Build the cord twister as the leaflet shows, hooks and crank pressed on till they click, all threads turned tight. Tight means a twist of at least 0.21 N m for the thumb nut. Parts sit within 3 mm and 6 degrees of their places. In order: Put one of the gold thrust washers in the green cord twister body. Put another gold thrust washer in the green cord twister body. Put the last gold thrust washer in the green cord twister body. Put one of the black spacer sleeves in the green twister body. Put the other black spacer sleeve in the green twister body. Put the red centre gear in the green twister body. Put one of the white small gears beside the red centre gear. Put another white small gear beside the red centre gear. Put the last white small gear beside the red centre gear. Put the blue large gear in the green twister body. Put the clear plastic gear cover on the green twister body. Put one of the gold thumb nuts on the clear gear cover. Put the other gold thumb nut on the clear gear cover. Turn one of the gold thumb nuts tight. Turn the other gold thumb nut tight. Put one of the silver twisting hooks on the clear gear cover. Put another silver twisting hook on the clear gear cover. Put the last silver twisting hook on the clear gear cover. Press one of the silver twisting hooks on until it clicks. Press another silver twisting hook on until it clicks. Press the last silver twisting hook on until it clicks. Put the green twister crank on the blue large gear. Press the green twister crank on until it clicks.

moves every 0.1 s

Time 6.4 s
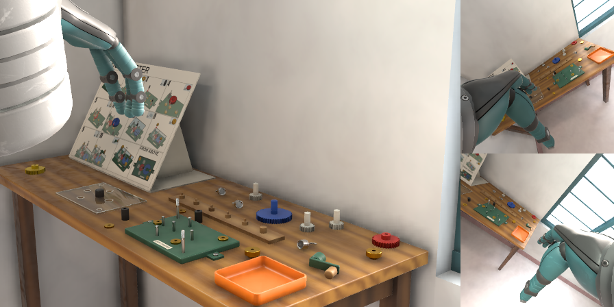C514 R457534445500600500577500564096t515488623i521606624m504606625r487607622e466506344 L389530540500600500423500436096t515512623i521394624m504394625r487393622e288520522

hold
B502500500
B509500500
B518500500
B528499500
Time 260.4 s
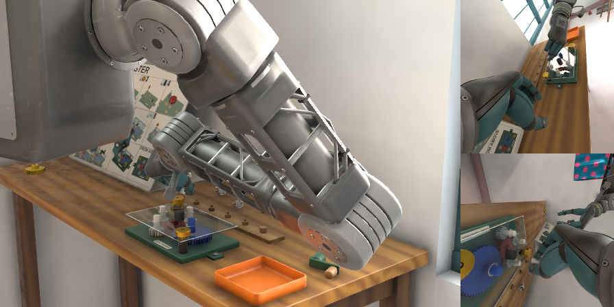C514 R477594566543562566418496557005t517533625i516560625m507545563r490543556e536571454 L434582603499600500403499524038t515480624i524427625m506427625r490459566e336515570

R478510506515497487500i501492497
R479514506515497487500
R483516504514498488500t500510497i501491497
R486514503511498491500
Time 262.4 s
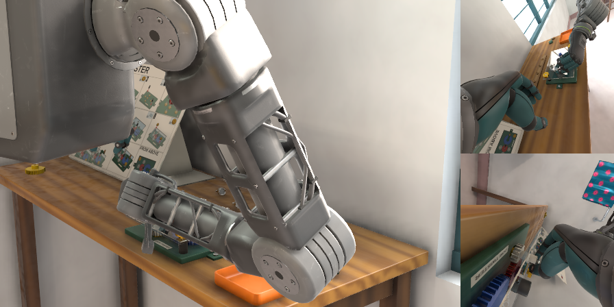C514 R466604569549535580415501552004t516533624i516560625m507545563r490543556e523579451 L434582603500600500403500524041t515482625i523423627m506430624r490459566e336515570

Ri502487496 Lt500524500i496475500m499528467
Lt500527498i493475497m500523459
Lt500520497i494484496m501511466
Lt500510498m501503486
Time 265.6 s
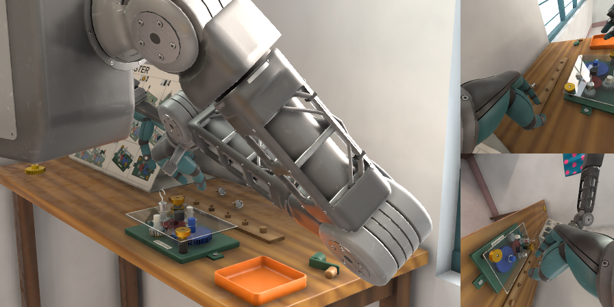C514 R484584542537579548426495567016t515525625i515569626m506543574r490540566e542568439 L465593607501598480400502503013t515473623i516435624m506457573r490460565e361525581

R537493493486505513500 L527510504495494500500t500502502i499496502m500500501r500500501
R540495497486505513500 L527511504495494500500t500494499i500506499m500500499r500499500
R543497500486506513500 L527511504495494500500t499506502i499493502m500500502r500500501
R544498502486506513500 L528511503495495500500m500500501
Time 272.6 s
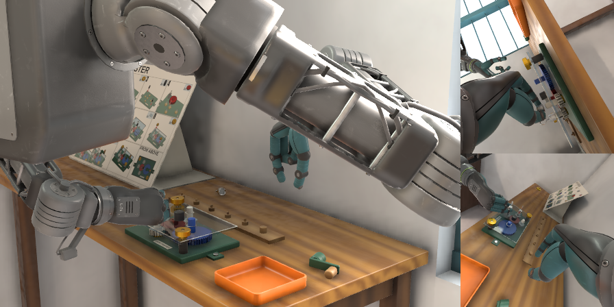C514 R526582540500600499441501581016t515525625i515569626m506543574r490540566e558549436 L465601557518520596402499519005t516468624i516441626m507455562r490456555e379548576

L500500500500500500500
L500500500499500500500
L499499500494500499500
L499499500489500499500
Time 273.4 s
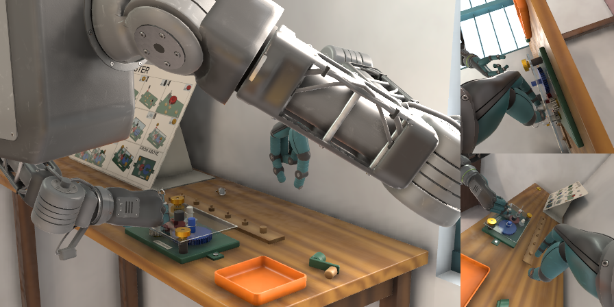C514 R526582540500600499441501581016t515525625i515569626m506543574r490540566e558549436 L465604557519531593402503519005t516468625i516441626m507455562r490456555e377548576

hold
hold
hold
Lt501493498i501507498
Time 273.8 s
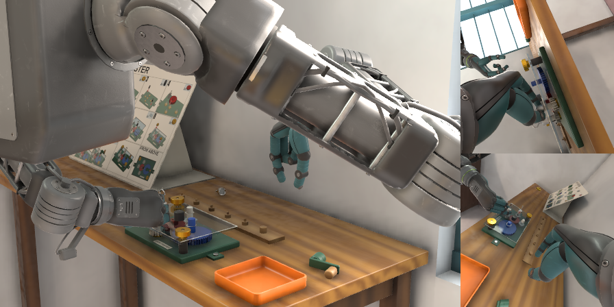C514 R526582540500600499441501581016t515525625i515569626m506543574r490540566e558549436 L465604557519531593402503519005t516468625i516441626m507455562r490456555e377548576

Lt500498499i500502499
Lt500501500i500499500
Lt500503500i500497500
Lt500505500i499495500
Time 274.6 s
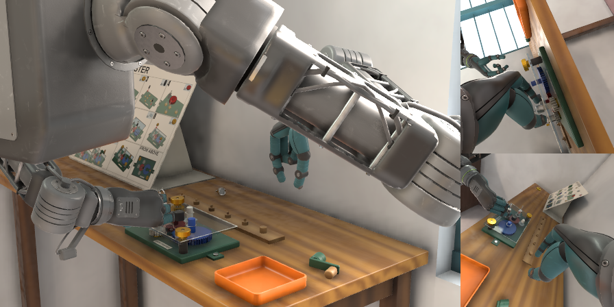C514 R526582540500600499441501581016t515525625i515569626m506543574r490540566e558549436 L465604557519531593402503519017t515476625i515431626m507457568r490459562e377548576

Lm500500503
L499500498i500501500m500500502r500500503
L498497491m500500502
L497492483m499500502r500500501e505504498
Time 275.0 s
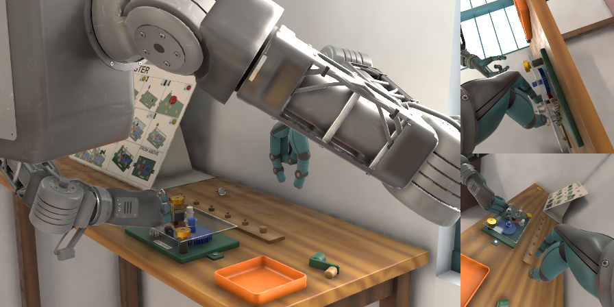C514 R526582540500600499441501581016t515525625i515569626m506543574r490540566e558549436 L465603555519531593402503519016t516475625i516432626m507457571r490459566e377549575

L497482482m499500502e505501500
L497474487m500500502e502497501
L498473493m500500502e500495503
L499477498i499500500e499493504
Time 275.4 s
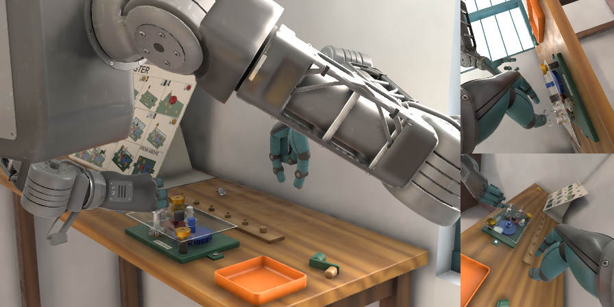C514 R526582540500600499441501581016t515525625i515569626m506543574r490540566e558549436 L464594550519531593402503519016t516475625i516432626m506457573r490459566e378548576

L502483511496498500500
L505487526491497501500
L508487542486496501500
L509485551483496501500e473462511
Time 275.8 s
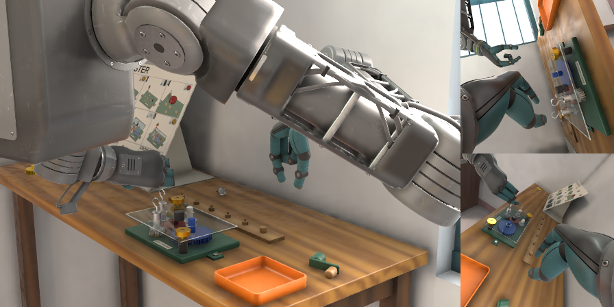C514 R526582540500600499441501581016t515525625i515569626m506543574r490540566e558549436 L466588562514544589401504514016t516475625i515431626m506457574r490459566e372540579

L511486555482496501500e475460509
L513489556481495501500e479464507
L515495555480495501500e486472504
L516501554480495501500e494478504
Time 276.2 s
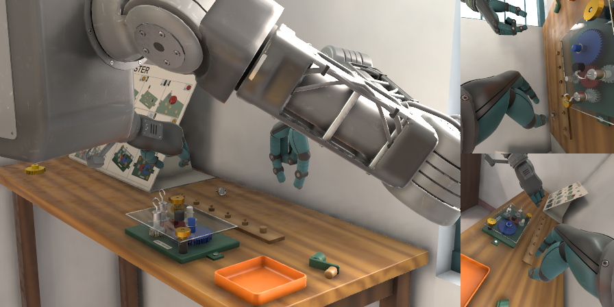C514 R526582540500600499441501581016t515525625i515569626m506543574r490540566e558549436 L471586584508566575400505506016t515475625i515431626m506457574r490459566e364526582

L518508553481495501500e503483505
L519513553481495501500e511487506
L521518551481495500500
L522521549481495500500
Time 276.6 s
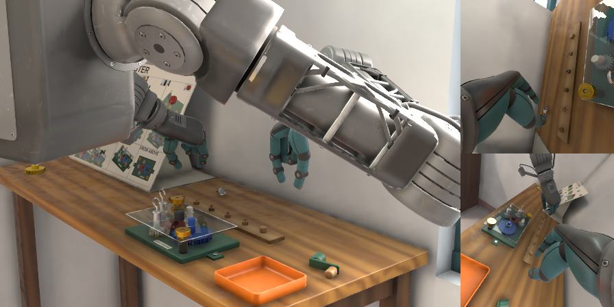C514 R526582540500600499441501581016t515525625i515569626m506543574r490540566e558549436 L479592604502584555400505497016t515475625i515431626m506457574r490459566e368521584

L522524548481495501500
L521524548481495501500
L520522547482495501500
L520520545483495500500e541508500
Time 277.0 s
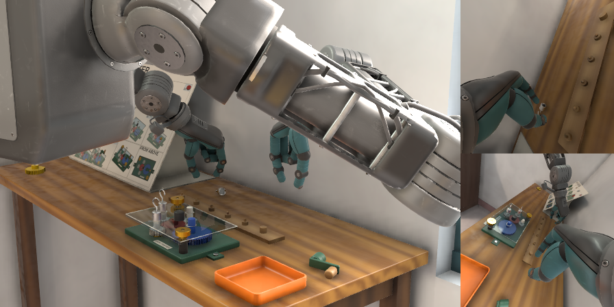C514 R526582540500600499441501581016t515525625i515569626m506543574r490540566e558549436 L487602623498595532401501489016t515475625i515431626m506457574r490459566e382519587

L517517538486496500500e535521496
L512516529489496500500e529524494
L507510517493498500500
hold
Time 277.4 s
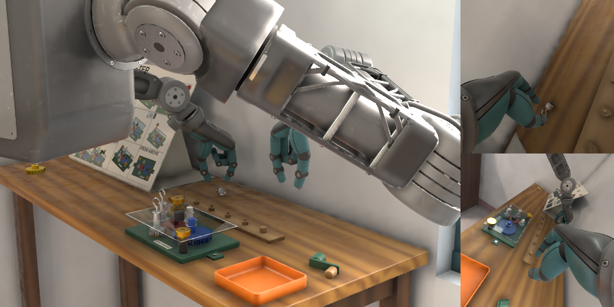C514 R526582540500600499441501581016t515525625i515569626m506543574r490540566e558549436 L492607633497598518401500485016t515475625i515431626m506457574r490459566e395526585

hold
hold
hold
L503507495500497501500
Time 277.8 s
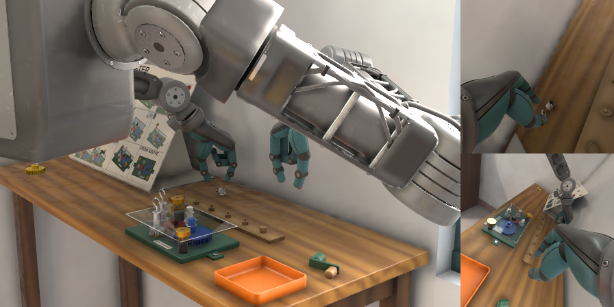C514 R526582540500600499441501581016t515525625i515569626m506543574r490540566e558549436 L492607633497598518401500485016t515475625i515431626m506457574r490459566e395527584

L506514491500494502500
L507518490500495502500
L504516494500497502500
L501510498
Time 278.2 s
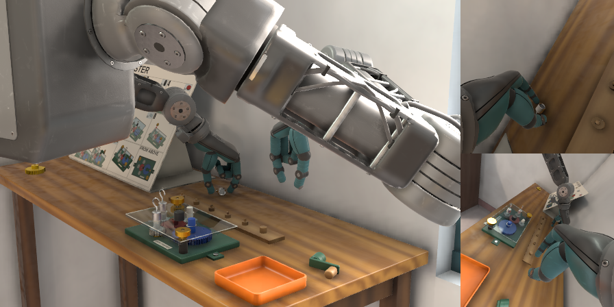C514 R526582540500600499441501581016t515525625i515569626m506543574r490540566e558549436 L494613630493598518402497479016t515475625i515431626m506457574r490459566e399528583

hold
hold
Lt500494500i501506500
L499501499500500500500
Lt500494500i501507500
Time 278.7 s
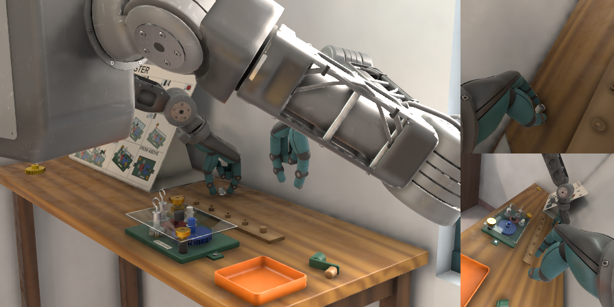C514 R526582540500600499441501581016t515525625i515569626m506543574r490540566e558549436 L494613629493598518402497479010t516471625i515435626m506457574r490459566e399528583

Lt499495500i500507500
L499502500t499495500i500507500
Lt500497500
Lt501493498i502508497r500500499
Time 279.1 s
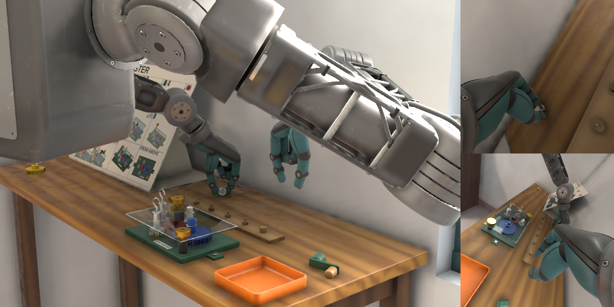C514 R526582540500600499441501581016t515525625i515569626m506543574r490540566e558549436 L494613629494598518402497479005t515468625i515440627m506457574r490459566e399528583

Lt502485495i503514494m500500497r500500497
Lt502480493i503519492
Lt502481493m500500497r500500497
Lt502481493i503519493m500500497r500500497
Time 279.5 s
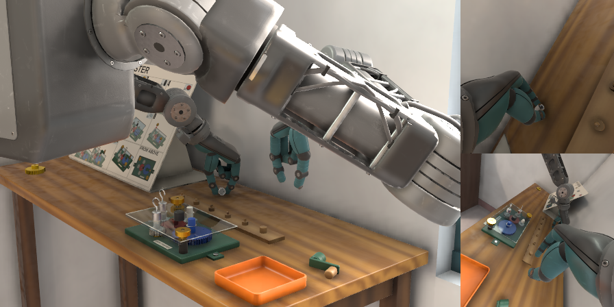C514 R526582540500600499441501581016t515525625i515569626m506543574r490540566e558549436 L494613629493598518402497479003t515466625i516441625m506456571r490459563e399529583

Lm500500497
Lm500500497r500500497
L498500499
L495492497500499500500m500500497r500499497
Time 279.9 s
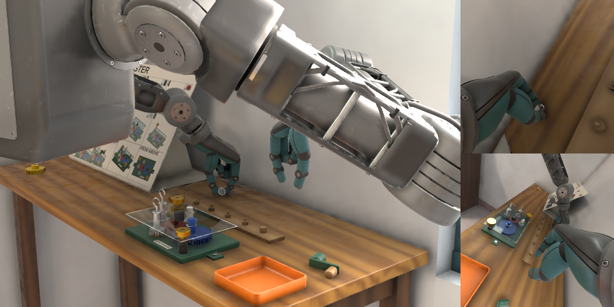C514 R526582540500600499441501581016t515525625i515569626m506543574r490540566e558549436 L494613629493598518402497479003t515466624i516440626m506456568r490459559e399528583

L491483494500497500500t502484495i503517494m500500497r500499497
L481477486500493500500t501490497i502512496m500500497
L470478479500489500500t501491497i502511497m500500497r500499498
L462483473500486499500t501488496i502513496m500499498e453486503
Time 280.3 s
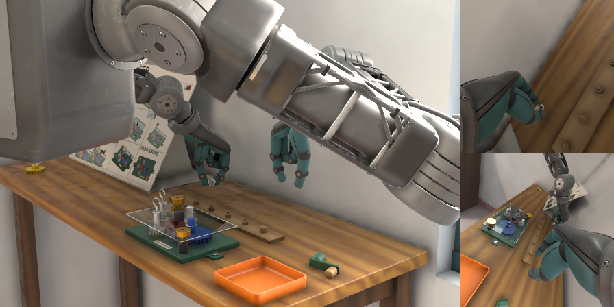C514 R526582540500600499441501581016t515525625i515569626m506543574r490540566e558549436 L486606624492598518405497470004t515467624i516440626m506456564r490458556e387523586

L461488471500485499500t501486495i502514495r500499499e455493499
L461497471500485499500t502484495i503516494m500499499e460499496
L462506471500485500500t502482494i503518493e465504494
L463515472500486500500t502480493i503519493
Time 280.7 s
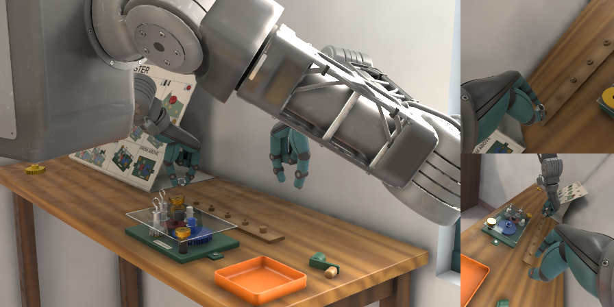C514 R526582540500600499441501581016t515525625i515569626m506543574r490540566e558549436 L472603614490598517412499453004t515467624i516441626m506455563r490457555e370522585

L466518475500488499500
L473517480499490499500
L480513486499492500500t502486496i502514495
L490507492t502491497i502509497
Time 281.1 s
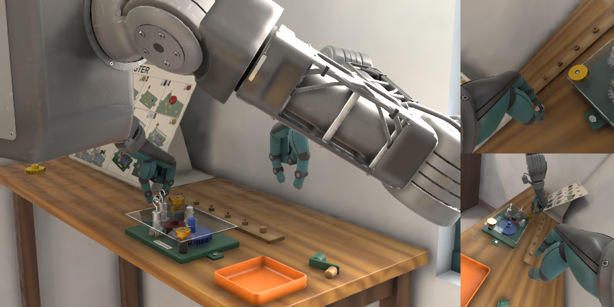C514 R526582540500600499441501581016t515525625i515569626m506543574r490540566e558549436 L459610604489598515421500439004t515467624i516441626m506455563r490457555e362526581

hold
hold
Li501509497
L500500500
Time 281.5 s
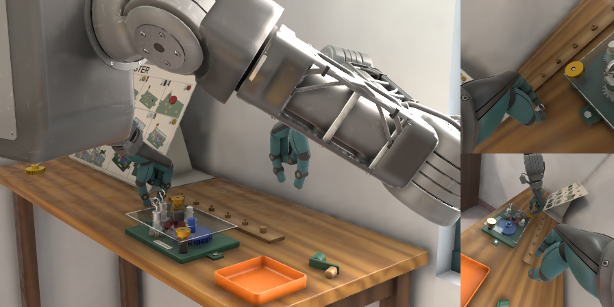C514 R526582540500600499441501581016t515525625i515569626m506543574r490540566e558549436 L458611603488598514422499437005t516467624i516441626m506455563r490457555e361526581

L499502500501503500500
L498505500501505499500
L498507500501504499500
L500507500
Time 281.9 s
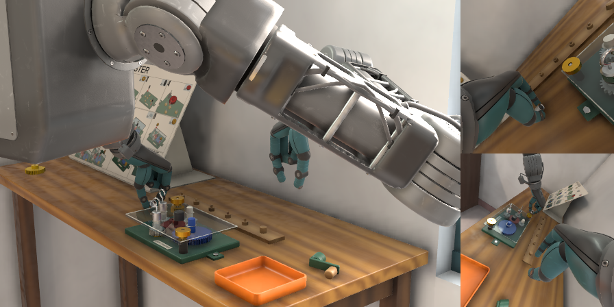C514 R526582540500600499441501581016t515525625i515569626m506543574r490540566e558549436 L457613603489598516419501441005t516467624i516441626m506455563r490457555e360527581

L501505500
hold
Lt501489497i501510497
Lt501490498i501509498
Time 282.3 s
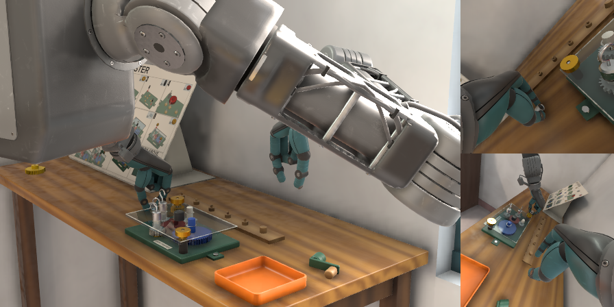C514 R526582540500600499441501581016t515525625i515569626m506543574r490540566e558549436 L457614603490598516419501441005t516468624i516441626m506455563r490457555e360527581

Lt501492498i501507498
Lt500497499i500502499
Lt500501500i500499500
Lt500503500i500497500
Lt500505500i500495500
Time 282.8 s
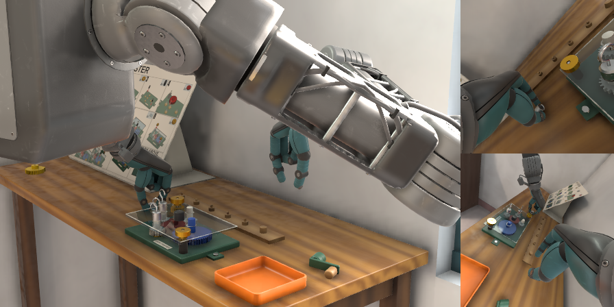C514 R526582540500600499441501581016t515525625i515569626m506543574r490540566e558549436 L457614603490598516419501441007t515469624i516439626m506455562r490457555e360527581

Lt500508500i500490500m500501505r500502505
Lt500509500i499490499m500501504r500501505
Lt500508500i499492499m500501507r500501505
L500499500i500498500m500500506r500501506
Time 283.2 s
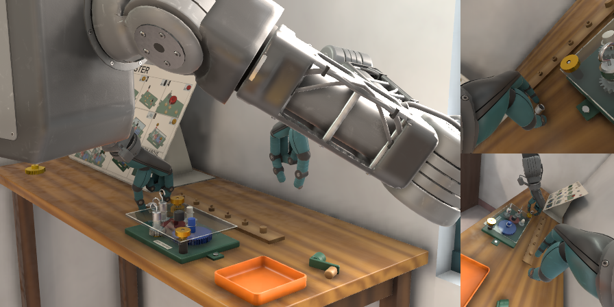C514 R526582540500600499441501581016t515525625i515569626m506543574r490540566e558549436 L457614603490598516419501441020t515477624i515429625m506456567r490459560e360527581

L500488499i500502500m500500506
L501477498499500499500t500499500m500500504r500501504
L500478500494500496500t500493499e490485500
L499488502488500492500t500496500i500501500r500500501
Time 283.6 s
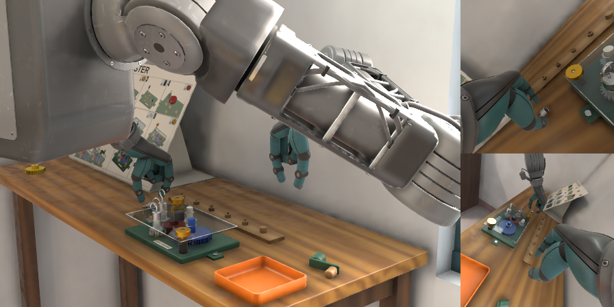C514 R526582540500600499441501581016t515525625i515569626m506543574r490540566e558549436 L458607602492599513419501441019t515477624i515430625m506456574r490460566e358524581

L497495503484499489500t500495499i500505499
L497497503483499488500t500500501i500501501
L497497503483499487500t500495499i500505499r500500499
L498498503484499487500t500502501i500498501r499500500
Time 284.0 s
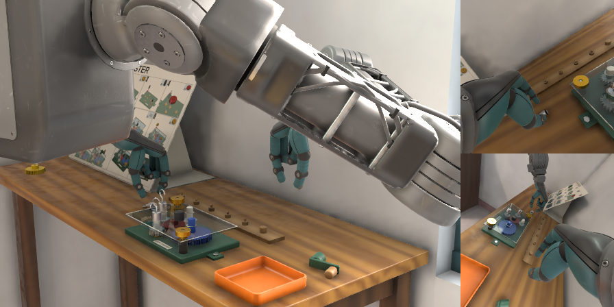C514 R526582540500600499441501581016t515525625i515569626m506543574r490540566e558549436 L457606603508599490420501440014t515474624i515433625m506456574r490460566e352521579

L497499503484499488500t500502500r500500501
L496500503484499488500t500503501r500500501
L495502505484499489500e493507495
L494504505485499489500e492518492
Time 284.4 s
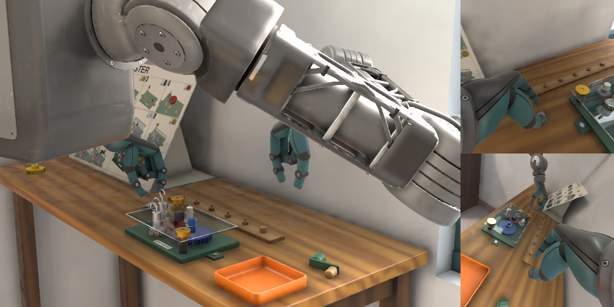C514 R526582540500600499441501581016t515525625i515569626m506543574r490540566e558549436 L457605603523593472421501439017t515475624i515431626m506456574r490460566e350521578

L493507504485499489500e492525490
L493508504484499488500
L493508504484499488500
L494507504484500488500
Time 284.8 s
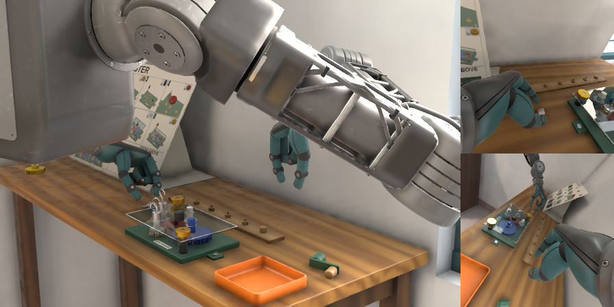C514 R526582540500600499441501581016t515525625i515569626m506543574r490540566e558549436 L454608605538578451422500438017t515475625i515431626m506456574r490460566e347531574

L495506503487500490500
L497504502491499492500
L498502501495499495500
L499501501
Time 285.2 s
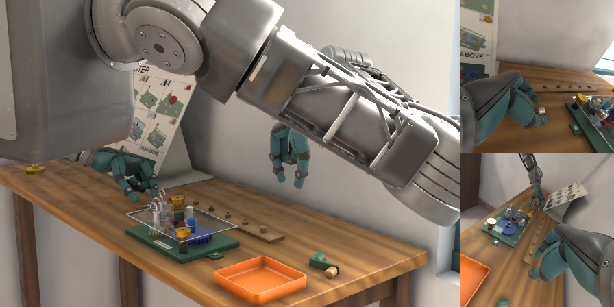C514 R526582540500600499441501581016t515525625i515569626m506543574r490540566e558549436 L453609605547566441422500438017t515475625i515431626m506456574r490460566e348538571

hold
hold
L501501499
L506505497
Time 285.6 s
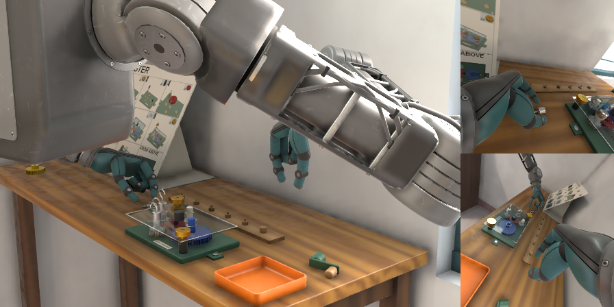C514 R526582540500600499441501581016t515525625i515569626m506543574r490540566e558549436 L453609605547566441422500437017t515475625i515431626m506456574r490460566e348538571

L510509495499500501500
L510512496e509512498
L506512498e507512497
L502509498e504507498
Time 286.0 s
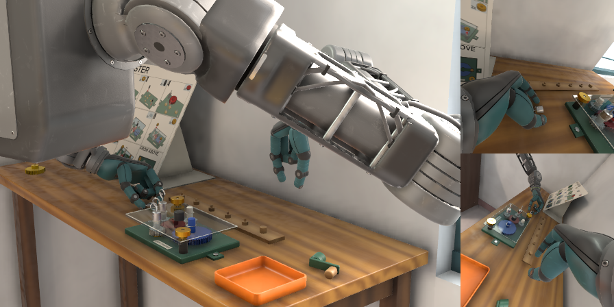C514 R526582540500600499441501581016t515525625i515569626m506543574r490540566e558549436 L456613604547565440422499438017t515475625i515431626m506456574r490460566e351542571

hold
hold
Lt500494500i500506500
hold
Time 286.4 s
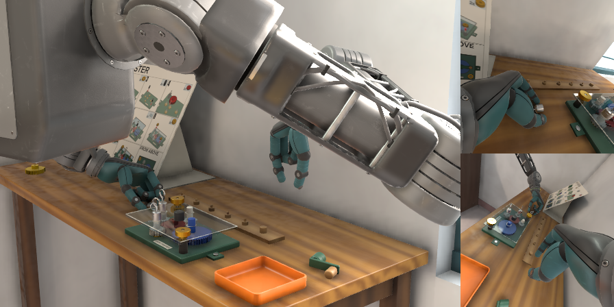C514 R526582540500600499441501581016t515525625i515569626m506543574r490540566e558549436 L456614604547565441422499437015t515474625i515432626m506456574r490460566e351542571

Lt500494500i500507500
Lt499495500i500507500
Lt499495500i500507500
Lt500495500
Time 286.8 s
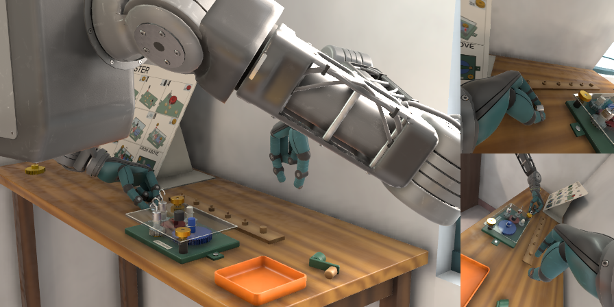C514 R526582540500600499441501581016t515525625i515569626m506543574r490540566e558549436 L456614604547565441422499438006t515468625i515439627m506456574r490460566e351542571

Lt500493498i501509497r500500499
Lt501486495i503515494m500500497r500500497
Lt501483494i503518493
Lt501489496i502511496m500500497r500500497
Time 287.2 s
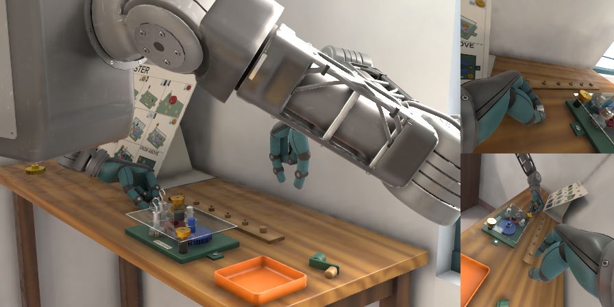C514 R526582540500600499441501581016t515525625i515569626m506543574r490540566e558549436 L456614604547565441422499438004t516467625i516441626m507456571r490460564e351542571

Lt500491497i501509497m500500497r500500497
Lm500500497r500500497
Lm500500497r500500497
L501499500m500500497r500499497
